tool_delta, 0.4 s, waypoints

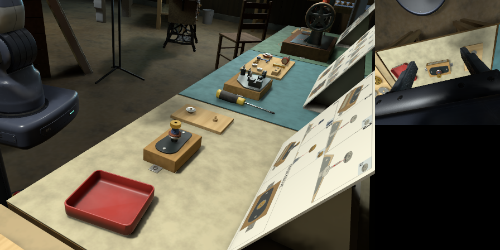R -155 139 744, 1 100 0, 41 0 91, 87. Camera 424, 5 49 87, 100 -9 0

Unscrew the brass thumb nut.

R437485544500499576448
